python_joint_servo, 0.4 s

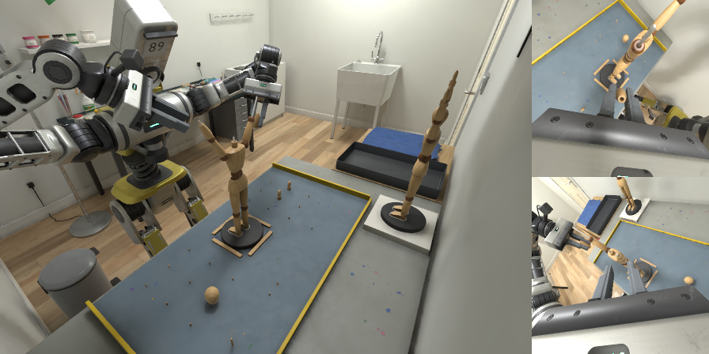R joints 133 60 -94 105 -48 64 12, 419 -134 443, 34 71 -61, 70 -63 -34, 25. L joints 121 58 -92 108 -52 71 -5, 410 131 351, 17 -61 -78, -87 -47 18, 16. Torso joints 395. Base. Camera 867 -454 643, -49 68 -55, 82 58 -2
right.servo_j([2.314, 1.051, -1.647, 1.831, -0.830, 1.117, 0.204])
right.gripper.move(0.025)
left.servo_j([2.111, 1.016, -1.601, 1.887, -0.914, 1.245, -0.085])
left.gripper.move(0.016)
torso.move(0.395)
base.move(0.000, 0.000, 0.000)

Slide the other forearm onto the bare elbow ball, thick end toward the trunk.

right.servo_j([2.315, 1.050, -1.646, 1.828, -0.829, 1.119, 0.204])
left.servo_j([2.164, 0.905, -1.500, 1.627, -0.798, 1.352, -0.104])
left.gripper.move(0.000)
